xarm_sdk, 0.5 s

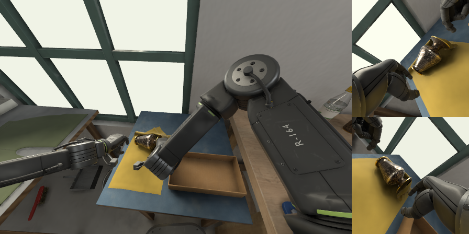R 414 47 72, 18 -3 -98, 98 3 18, 20, tips 12 16 104, 13 62 105, 5 37 62, -8 34 55, -18 33 49. L 441 223 70, 18 -3 -98, -94 28 -18, 18, tips 12 -18 105, 13 -61 106, 5 -36 62, -8 -34 56, -18 -33 50. Base. Camera 135 0 543, 73 -3 -68, -4 -100 0
right.set_servo_cartesian([413.9, 47.1, 71.5, 169.9, 1.7, 91.3])
right.set_gripper_position(215)
right.move_thumb(12.2, 16.4, 104.4)
right.move_index(12.8, 62.0, 105.2)
right.move_middle(5.3, 36.7, 62.2)
right.move_ring(-8.3, 34.3, 55.3)
right.move_little(-18.2, 33.0, 49.5)
left.set_servo_cartesian([440.9, 222.6, 70.0, -169.4, 1.4, -106.3])
left.set_gripper_position(193)
left.move_thumb(11.9, -17.9, 104.8)
left.move_index(12.7, -61.2, 105.8)
left.move_middle(5.2, -36.4, 62.2)
left.move_ring(-8.2, -34.0, 55.6)
left.move_little(-17.7, -32.7, 49.8)
base.move(0.0, 0.0, 0.0)

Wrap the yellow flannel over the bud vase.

right.set_servo_cartesian([405.8, 48.7, 83.7, 174.9, 1.3, 94.4])
right.set_gripper_position(222)
right.move_thumb(12.4, 16.6, 104.2)
right.move_index(12.8, 62.1, 105.2)
right.move_middle(5.3, 36.7, 62.3)
right.move_ring(-8.3, 34.3, 55.4)
right.move_little(-17.3, 33.1, 50.1)
left.set_servo_cartesian([431.6, 224.3, 82.9, -175.1, 0.9, -107.4])
left.set_gripper_position(228)
left.move_thumb(12.9, -15.7, 104.8)
left.move_index(12.5, -62.7, 104.8)
left.move_middle(5.2, -36.6, 62.9)
left.move_ring(-8.3, -34.1, 54.9)
left.move_little(-17.5, -32.7, 50.0)
